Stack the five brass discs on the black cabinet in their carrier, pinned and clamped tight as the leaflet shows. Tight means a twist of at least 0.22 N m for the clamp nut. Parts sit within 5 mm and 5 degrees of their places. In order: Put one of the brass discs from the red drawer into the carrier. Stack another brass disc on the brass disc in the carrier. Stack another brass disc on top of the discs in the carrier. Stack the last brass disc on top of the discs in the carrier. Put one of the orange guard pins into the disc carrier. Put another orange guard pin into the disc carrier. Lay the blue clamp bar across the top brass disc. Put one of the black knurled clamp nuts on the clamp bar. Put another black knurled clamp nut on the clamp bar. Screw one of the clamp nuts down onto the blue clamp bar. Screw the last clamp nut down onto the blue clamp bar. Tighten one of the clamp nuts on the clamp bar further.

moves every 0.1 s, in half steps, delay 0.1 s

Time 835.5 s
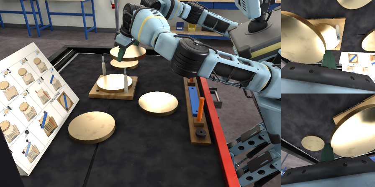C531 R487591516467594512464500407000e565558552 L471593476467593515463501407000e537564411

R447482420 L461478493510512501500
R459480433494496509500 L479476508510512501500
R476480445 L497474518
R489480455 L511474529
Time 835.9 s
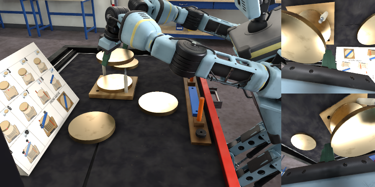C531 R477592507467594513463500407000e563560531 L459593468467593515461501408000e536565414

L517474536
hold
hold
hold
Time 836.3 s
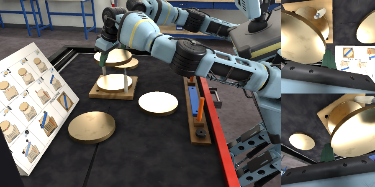C531 R476592507467594513463500407000e563561530 L458593467466593515461501408000e536565415

R499492463491494508500 L523484538
R499506463 L523496542512512500500
R499524463 L523514542e495510491
R499532463e496512524 L523526542e500514488
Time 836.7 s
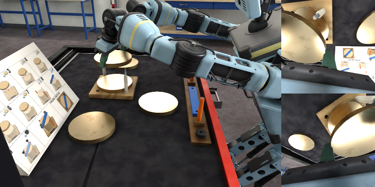C531 R476595507467593513463500407000e562563533 L458596467466593516460502408000e536567413

R500540462e496514521 L523534542
R500540462 L524534544
R502554461490494506500 L524548544511508498500
R499554461 L523550545
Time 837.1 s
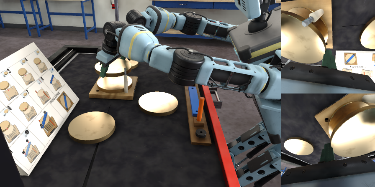C531 R476609507467593513462500407000e561569539 L457610467466593516460501408000e534574409

R499536461 L524530544
R499506461 L524502544
hold
R502478461 L527474544
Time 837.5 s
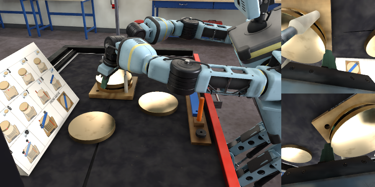C531 R475618507467593513462499407000e560573540 L457620467467593515461501408000e534578408

hold
hold
hold
hold
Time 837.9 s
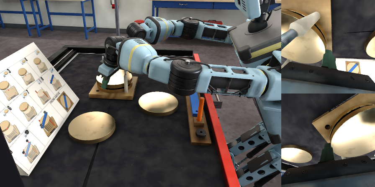C531 R476619507467594513462499407000e560573540 L457620467467593515461501408000e534578408

R499484461 L523478545
R499490461 L523484545
R499494461 L524490544
R498494462490494506500 L523490542511510498500
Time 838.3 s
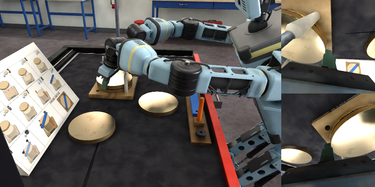C531 R476621507467593513462499407000e560574541 L457622467467593515461501408000e534579407

R500492465 L523490538
R499496468493494504500 L520496532508508498500
R499498479497496502500 L514500522505506497500
R499500491497500502500 L508502509502504496500
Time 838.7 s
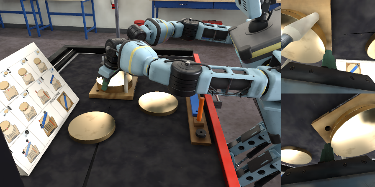C531 R476621507467593513462499407000e560574540 L458622467466593515461501408000e534579408

R499500503498502501500 L502504496501502497500e501496497
R501494513501502502500 L498498485501500497500
R504460514e505474511 L496460482
R508424505e507454500 L501418486500498500500e504478502
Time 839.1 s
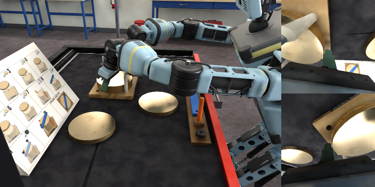C531 R476618509466593514461500408000e560573542 L457619465467593515461501408000e534577407

R523414488 L524408481
R541432475499498498500 L543430467500498500500
R558462460499496498500 L560458452500496500500
R569494448500496500500e509482530 L573490446e524474397
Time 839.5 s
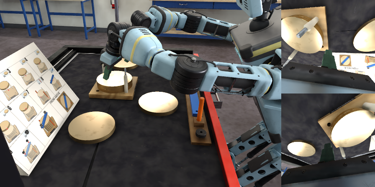C531 R484603504466593513463499407000e562564545 L465604458466593514463501407000e536573397

R573516446500496500500e508492528 L578514443499496498500e534480395
R574524448500496500500e504496518 L581524441501494497500
R574526448500496500500e501500509 L581528444
R573528446499496498500e500498500 L581528444499496498500
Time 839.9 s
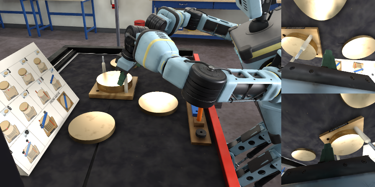C531 R500608492465593512466499406000e564563549 L482608446466593513465501406000e543572375

R574528448499496498500 L582530443499494498500
R574524448500496500500 L581528444
R574528448499496498500 L579530445501496497500
R568532449499496498500 L575534447501496497500
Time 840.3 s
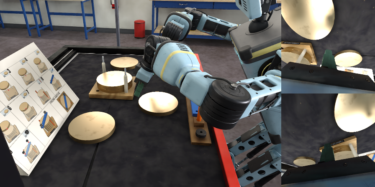C531 R517614481465593511468499405000e563564548 L499614434466593512469501405000e553576359

R550544463500496500500 L556544461e543516448
R530550480 L535552476499498498500
R515540491 L519542489
R506524494 L509526495
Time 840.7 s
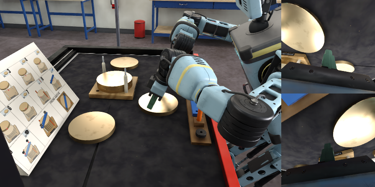C531 R525623475465593510470499405000e562568545 L508623428466593511470501405000e559580351

R505510497 L505510497
Re502492499
hold
hold
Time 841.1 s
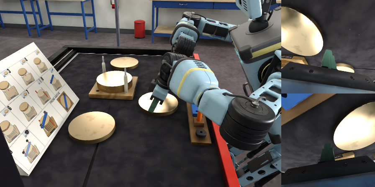C531 R525624475465593510470499405000e562567545 L509624427466593511470501405000e560580351

hold
hold
R500512496 L502518503501500502500
R499524491501498497500 L502536508
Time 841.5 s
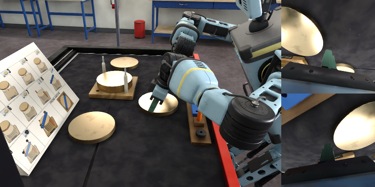C531 R525625475465593510470499405000e561568545 L509626427466593512470501405000e560581351

R499532491 L502540508
R499528494500500500500 L501532506
R498518492 L504520507
R497504488498500501500 L505506511
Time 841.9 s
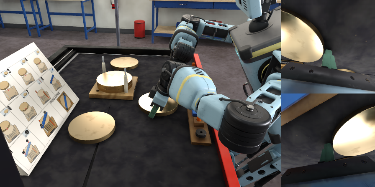C531 R525631473466593510470500404000e561571543 L509632429466593512470501405000e559583351

R498496485497498502500 L508498516503502501500
R498492482494498501500 L511498519504504500500
R498488478492496502500 L513496520506506499500
R498484473490496504500 L513492525507508500500
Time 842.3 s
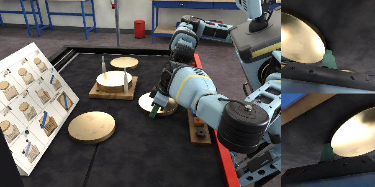C531 R525631472466593509471499404000e560572542 L510632430465593512470501405000e558584352

R497474472 L512482528
R497462469490496506500 L511468529508506502500
R499438468 L511442529
R501416471e510456496 L513416529
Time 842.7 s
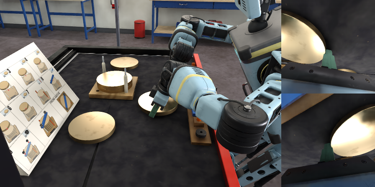C531 R524627472466594510470499405000e561570542 L510629430465593511470500405000e558582352

R500404474 L512406530
R495404477e507472496 L508406533e495462510
R487402482e511460498 L500402535e493458519
R481398488 L493396542
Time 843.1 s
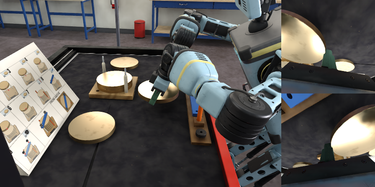C531 R524611472466594510471499404000e563562542 L509613430465593511470500405000e557576354

R472392496490498506500 L482390551510508505500
R464402503 L473398559
R450416514 L456412569511510503500
R436438522 L446432580
